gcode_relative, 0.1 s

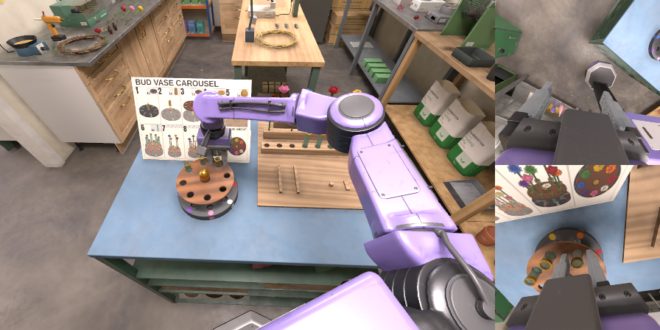R 591 -120 106, -1 1 -100, -42 -91 0, 34. L 374 453 443, 0 0 -100, 0 -100 0, 94. Base. Head -23 50. Camera 122 -30 635, 60 -25 -76, -38 -92 0

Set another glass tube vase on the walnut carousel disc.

T1 G91 G1 X0.1 Y-1.1 Z19.0
